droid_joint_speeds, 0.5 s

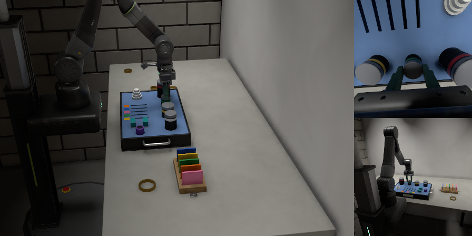R joints -1 34 104 0 41 1, 464 -60 106, 1 0 -100, 0 100 0, 41. Torso joints 485. Base. Camera 314 -1698 903, 11 87 -49, 99 -13 -1

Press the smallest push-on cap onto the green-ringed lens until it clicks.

[0.00, 0.03, 0.01, 0.00, -0.04, 0.00, 0.51, 0.000, 0.000, 0.000, 0.000]
